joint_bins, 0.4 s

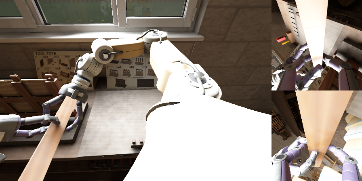R joints 96 64 -95 113 -40 28 -71, 391 -177 254, 10 80 -59, -69 -37 -62, 58, tips 0 -37 145, 0 37 146. L joints 101 -9 -98 57 -45 38 42, 399 -164 259, -20 -68 -71, 61 48 -63, 19, tips 0 18 145, 0 -18 146. Torso joints 540. Base. Head -66 40. Camera 55 -81 599, 31 -70 -65, -91 -41 0

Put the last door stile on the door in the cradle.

131 132 129 128 124 133 127 115 128 129 129 128 127 128 128 128 128 128 128 128 128 10 128 128 128 128 128 128 128 128 128 128 128 128
